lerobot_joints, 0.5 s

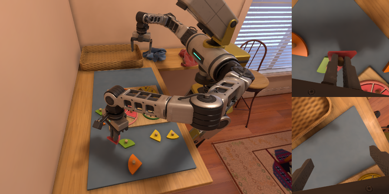R joints 123 86 -107 124 -79 103 -30, 318 -359 1026, 0 0 -100, -93 37 0, 110. L joints 101 37 -109 79 -86 77 -109, 550 237 933, 11 7 -99, 50 -87 -1, 11. Torso joints 397. Base. Camera 531 640 1497, -19 -73 -66, -97 22 4
{"right_j1.pos": 123.5, "right_j2.pos": 86.1, "right_j3.pos": -106.7, "right_j4.pos": 123.6, "right_j5.pos": -78.9, "right_j6.pos": 102.6, "right_j7.pos": -29.8, "right_grip.pos": 100, "left_j1.pos": 100.6, "left_j2.pos": 37.1, "left_j3.pos": -109.2, "left_j4.pos": 78.9, "left_j5.pos": -86.4, "left_j6.pos": 77.0, "left_j7.pos": -109.2, "left_grip.pos": 10, "t1.pos": 397.3, "forward.pos": 0.0, "left.pos": 0.0, "turn_left.pos": 0.0}

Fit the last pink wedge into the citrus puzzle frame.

{"right_j1.pos": 123.4, "right_j2.pos": 86.2, "right_j3.pos": -106.7, "right_j4.pos": 123.7, "right_j5.pos": -78.9, "right_j6.pos": 102.5, "right_j7.pos": -29.8, "right_grip.pos": 100, "left_j1.pos": 101.7, "left_j2.pos": 32.3, "left_j3.pos": -108.0, "left_j4.pos": 96.8, "left_j5.pos": -88.3, "left_j6.pos": 74.5, "left_j7.pos": -113.2, "left_grip.pos": 0, "t1.pos": 397.4, "forward.pos": -0.2, "left.pos": 0.0, "turn_left.pos": 0.0}
